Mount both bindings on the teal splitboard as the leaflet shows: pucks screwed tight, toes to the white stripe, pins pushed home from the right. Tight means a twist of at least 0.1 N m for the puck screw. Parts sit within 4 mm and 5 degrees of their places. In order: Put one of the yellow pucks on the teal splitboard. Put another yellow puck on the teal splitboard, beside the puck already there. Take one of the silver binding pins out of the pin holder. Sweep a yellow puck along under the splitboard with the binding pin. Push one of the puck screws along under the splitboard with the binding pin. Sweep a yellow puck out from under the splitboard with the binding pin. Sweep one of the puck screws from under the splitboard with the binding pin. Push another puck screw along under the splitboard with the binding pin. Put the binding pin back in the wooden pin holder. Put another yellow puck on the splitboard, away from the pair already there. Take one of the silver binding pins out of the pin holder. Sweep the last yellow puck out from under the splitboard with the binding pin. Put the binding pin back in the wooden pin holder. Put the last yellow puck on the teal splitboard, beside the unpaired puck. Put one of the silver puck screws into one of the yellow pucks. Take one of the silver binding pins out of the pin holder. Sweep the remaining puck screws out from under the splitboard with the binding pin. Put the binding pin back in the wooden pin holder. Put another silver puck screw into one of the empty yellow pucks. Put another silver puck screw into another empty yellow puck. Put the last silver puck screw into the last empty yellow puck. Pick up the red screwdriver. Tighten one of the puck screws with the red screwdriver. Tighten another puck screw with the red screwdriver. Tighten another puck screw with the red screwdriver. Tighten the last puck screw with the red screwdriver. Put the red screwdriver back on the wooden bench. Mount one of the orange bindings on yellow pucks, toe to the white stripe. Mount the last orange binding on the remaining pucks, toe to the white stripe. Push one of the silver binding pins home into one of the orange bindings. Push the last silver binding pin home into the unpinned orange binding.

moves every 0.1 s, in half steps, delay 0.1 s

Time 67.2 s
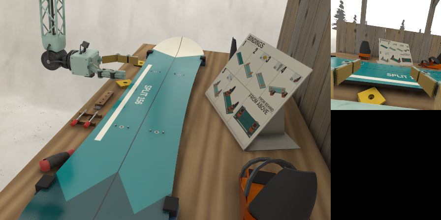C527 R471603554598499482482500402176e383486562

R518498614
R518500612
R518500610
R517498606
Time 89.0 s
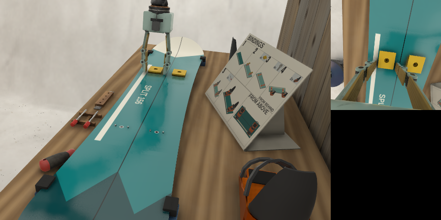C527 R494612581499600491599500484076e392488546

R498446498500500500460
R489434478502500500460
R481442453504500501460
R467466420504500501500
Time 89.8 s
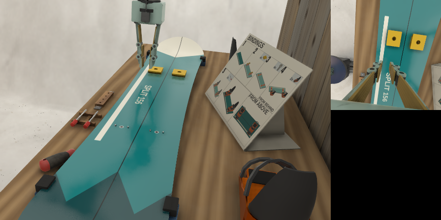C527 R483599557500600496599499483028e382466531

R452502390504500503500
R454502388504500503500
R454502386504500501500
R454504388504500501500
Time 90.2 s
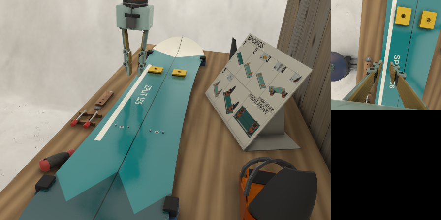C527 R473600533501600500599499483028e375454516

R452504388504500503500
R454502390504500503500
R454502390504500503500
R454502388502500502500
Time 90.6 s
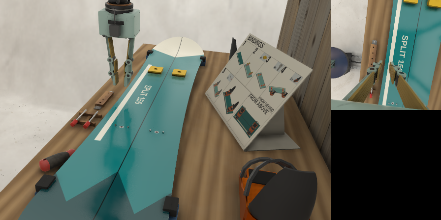C527 R463601509502600505599499483028e369446501

R454504388502500500500
R454504388504500501500
R454502388
R454502388502500502500
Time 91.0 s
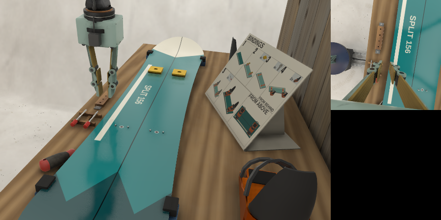C527 R453602485503600509599499483028e363440486

R455504394502500502500
R461504407502500502500
R470502429502500502500
R482500457
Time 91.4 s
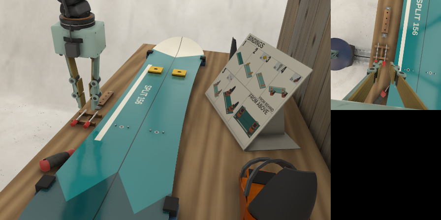C527 R444602464503599512599499483028e358438472

R491502476
hold
hold
hold
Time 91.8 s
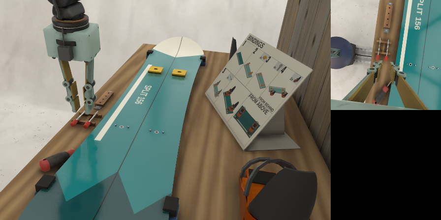C527 R442602459502599513599500483028e357437469

hold
hold
R500524500
R500548500
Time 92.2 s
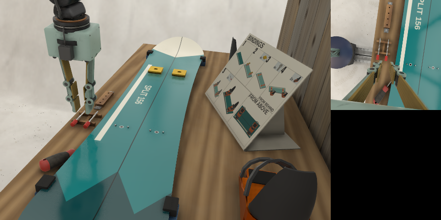C527 R442603459502599512599500483028e357438469

R502564502500498498500
R500560502500498498500
R500550502
R500538500
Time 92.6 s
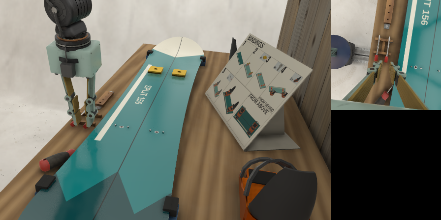C527 R442615460502599512599500484028e363443468

R498524500
R500514500
R500506500
hold
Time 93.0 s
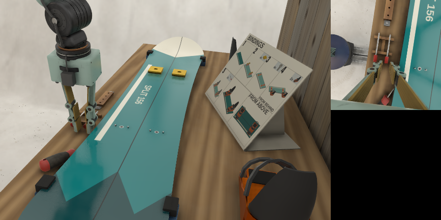C527 R442620460502599512599500484028e366446467

R500500500500500500472
hold
hold
hold
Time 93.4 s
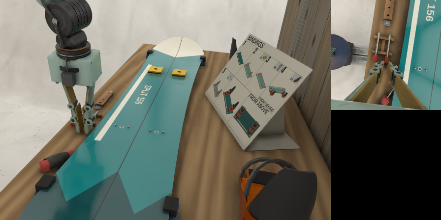C527 R442620460502599512599500484013e367446467

hold
hold
R498472500
R499444508500504500500
R497430536498518500500
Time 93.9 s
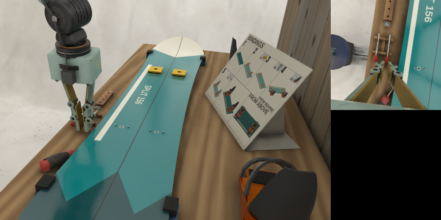C527 R442617460502599512599500484012e365445467

R496442570498532498500
R493452600498544498500
R492462612500552498500
R493474616502556498500
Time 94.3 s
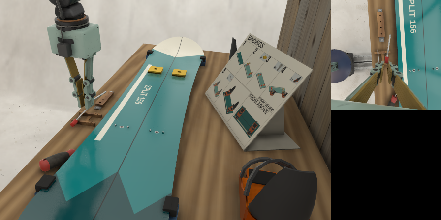C527 R441605476507599509591497459012e356436477

R493480614504556499500
R493486614506554501500
R492492612508552501500
R494498608506552501500
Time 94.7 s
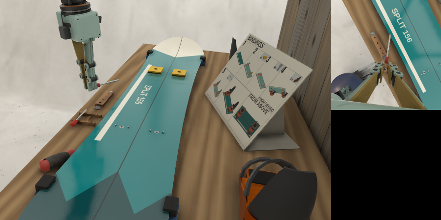C527 R439601500511599506567496426012e350431492

R492504606506552503500
R492510606505550505500
R493516604505550505500
R495520604505550505500
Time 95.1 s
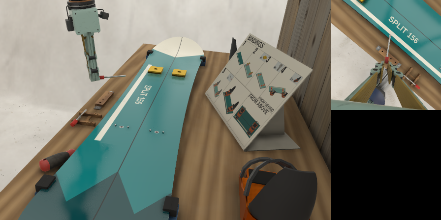C527 R438602523511599503534499406012e349431505

R495526604503550505500
R493530604503548505500
R493532590501542504500
R496526570501534504500
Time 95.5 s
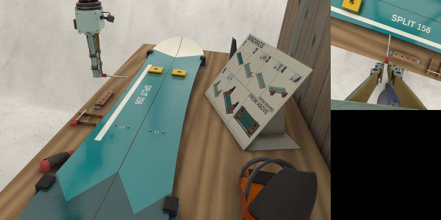C527 R437607545508600499498499400012e353435520

R498518544504522503500
R499508522504510503500
R499502506504504501500
hold
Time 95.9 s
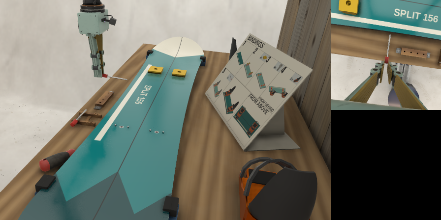C527 R436610553506600498484499401012e356439527

hold
hold
hold
R500518500
R500534500
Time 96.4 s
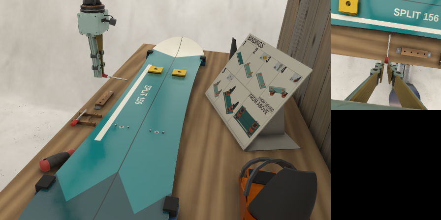C527 R436611553506600499483500401012e356439527

R500540500500498500500
R500530500
R500520500
R502512500
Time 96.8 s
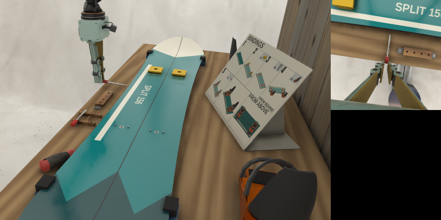C527 R436618553506600499484500401012e360443528

R510504498
R521502497
R527500496
R529498496500500498500
